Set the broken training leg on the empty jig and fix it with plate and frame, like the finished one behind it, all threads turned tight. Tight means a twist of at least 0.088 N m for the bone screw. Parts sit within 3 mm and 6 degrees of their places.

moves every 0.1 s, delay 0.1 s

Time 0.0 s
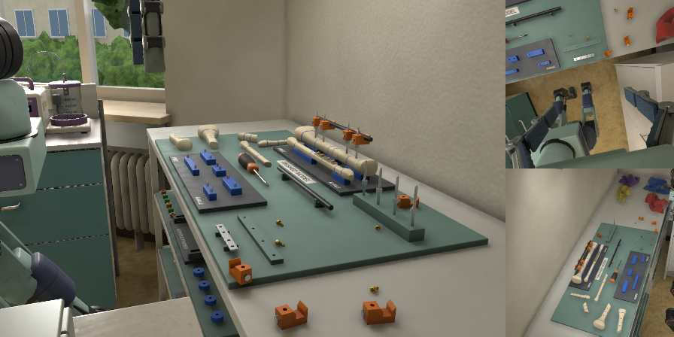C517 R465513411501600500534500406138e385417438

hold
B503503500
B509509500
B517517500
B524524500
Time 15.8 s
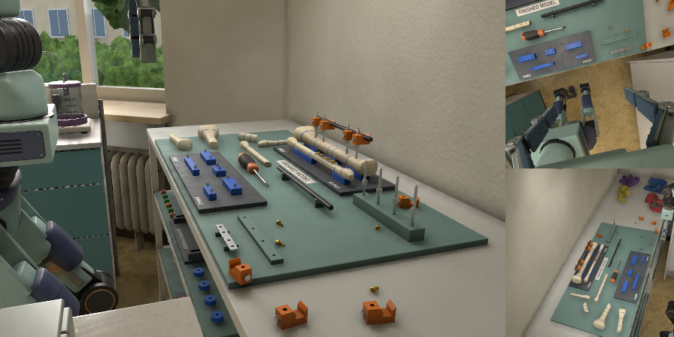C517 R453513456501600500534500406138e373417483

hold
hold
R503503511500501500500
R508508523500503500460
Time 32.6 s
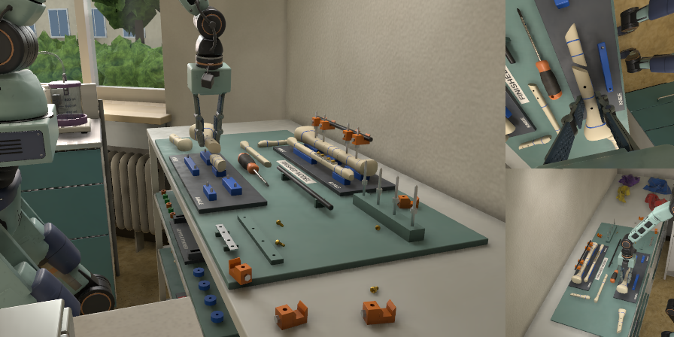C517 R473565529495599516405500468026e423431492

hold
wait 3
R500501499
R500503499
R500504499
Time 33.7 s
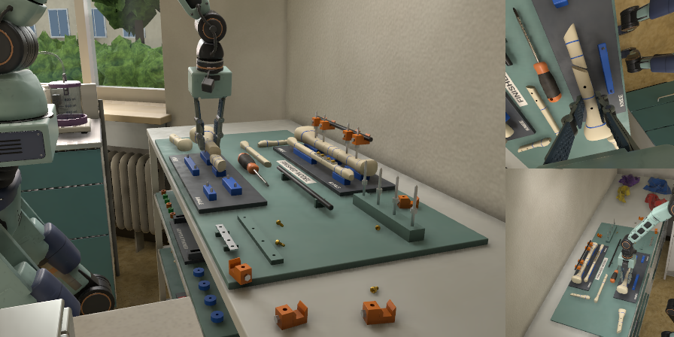C517 R474568528495599516405500469026e425432491

R501504499
R501504499
R500503499
R500503499
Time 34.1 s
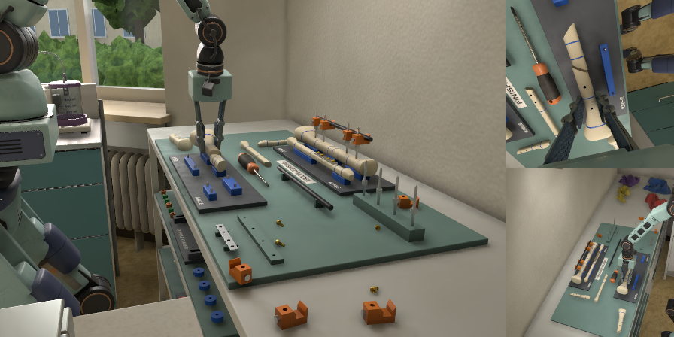C517 R474569528495598517405500469026e426433491

R500503499
R500503500
R499503500
R499503500
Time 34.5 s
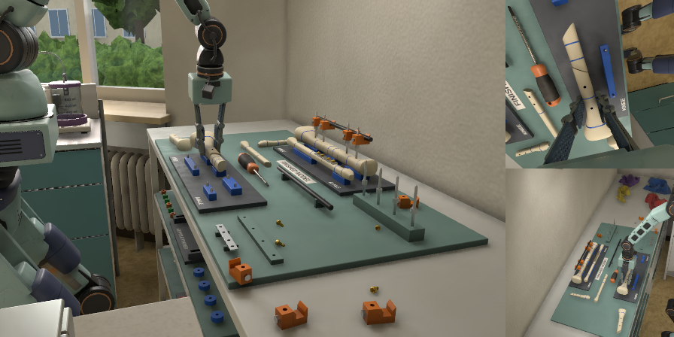C517 R474571528495598517405500469026e427434491

R500503500
R500502499
hold
hold
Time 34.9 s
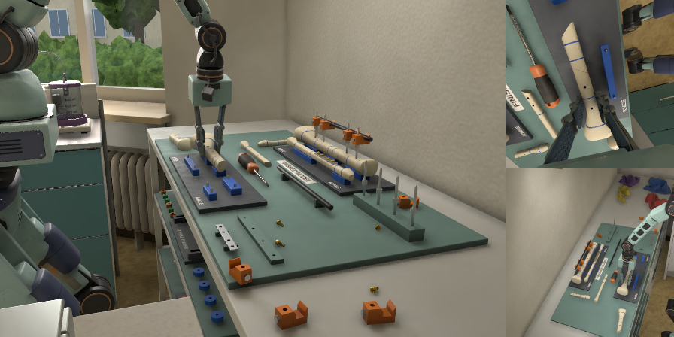C517 R474572528495598517405500469026e428434491

hold
R499500500500500500512
hold
hold
hold
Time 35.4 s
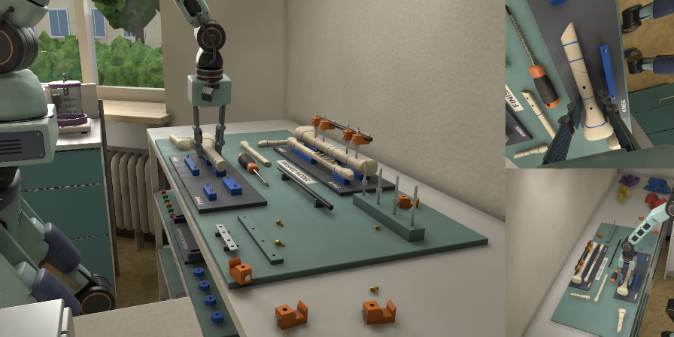C517 R473572528495598517405500469038e428434491

hold
hold
R500491500e496497496
R500482501500500500511
R499475503
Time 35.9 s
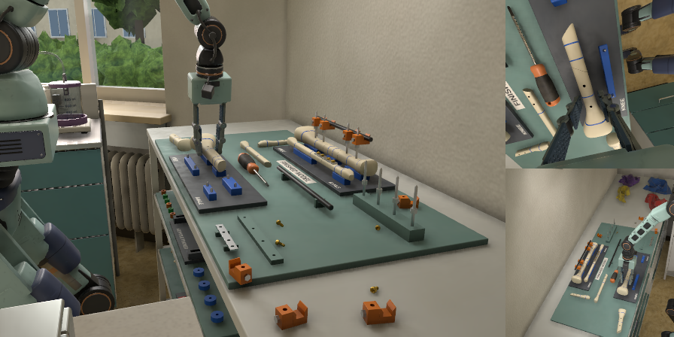C517 R474569528495598517405500469038e427434491

R496473509
R487475526498499500500
R478480542497497499500
R474490552496496498500
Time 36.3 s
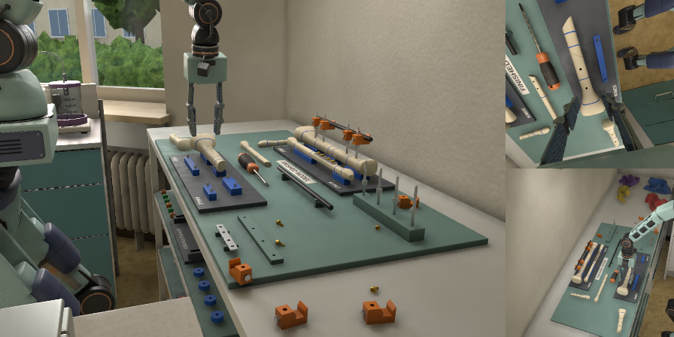C517 R469558536495599515405501468049e419429492

R473497554495496498500
R473501555495496499500
R472503557495496498500
R472505555496496498500e499510532
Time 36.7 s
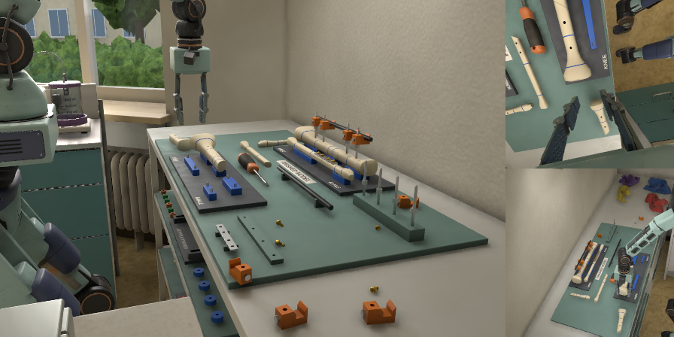C517 R457557559497600507407500462049e414429504

R472507553496496499500e501513532
R477512547497497499500
R480516540498497499500
R487517526
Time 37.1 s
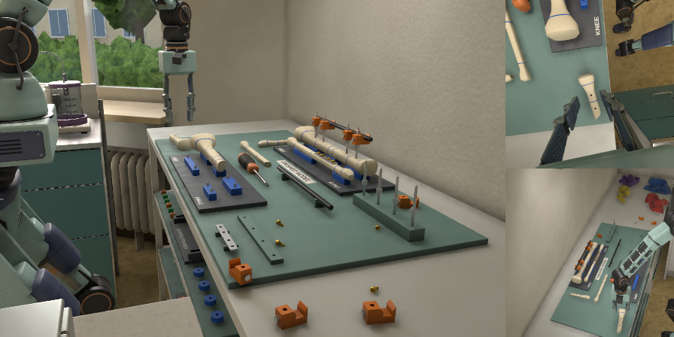C517 R446561581499600501410500457049e413434519

R494515512
R499509503
hold
hold
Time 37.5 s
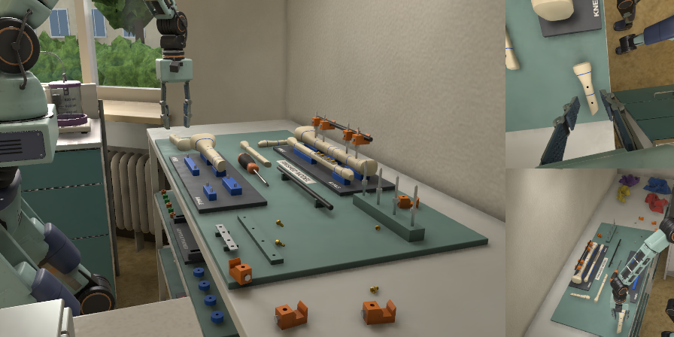C517 R443566586500600500410500456049e414439527

hold
hold
R500500500
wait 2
R500508500
R500517501
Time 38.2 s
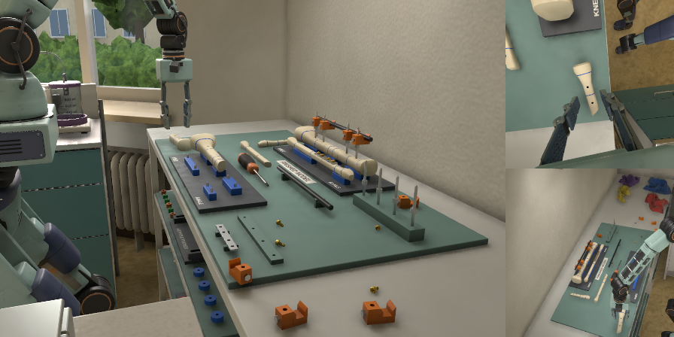C517 R443566586500600501410500456049e414438526

R500524501
R500526500
R500521500
R500513500
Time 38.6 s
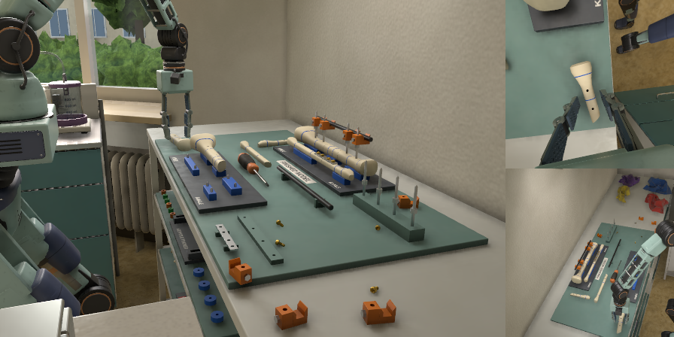C517 R443576587499600501410500456049e417443531

R500506500
hold
hold
R500500500500500500464
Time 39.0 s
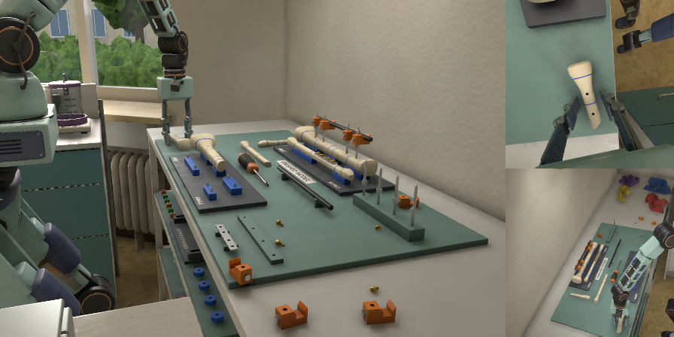C517 R443579587500600501410500456049e418445532

hold
hold
hold
hold
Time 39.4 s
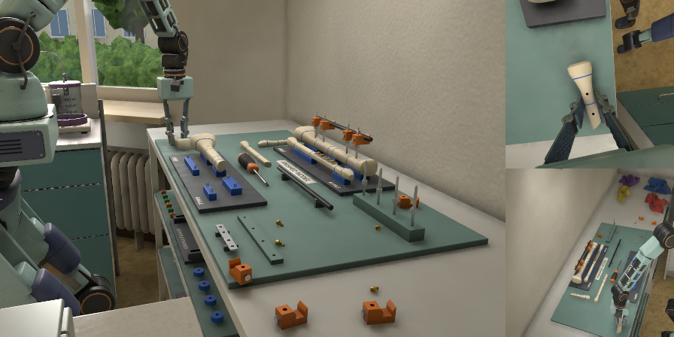C517 R443579587500600501410500456024e418445532

hold
hold
hold
R500489500
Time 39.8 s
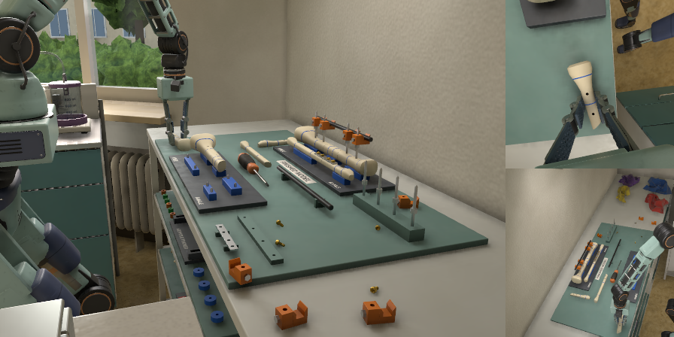C517 R443579587500600501410500456024e418445532

R500475499
R503459492
R508452482e490475469
R515458465499501500500e492476464
